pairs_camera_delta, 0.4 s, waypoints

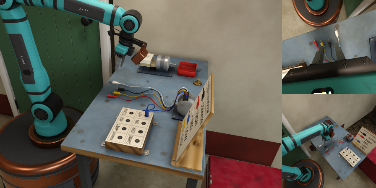R -104 -134 1153, -28 76 59, 31 -51 80, 34. Camera 650, 2 -84 -54

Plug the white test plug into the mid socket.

position x=-21 y=+42 z=+87 rotation rx=+5.0 ry=-12.9 rz=+10.3
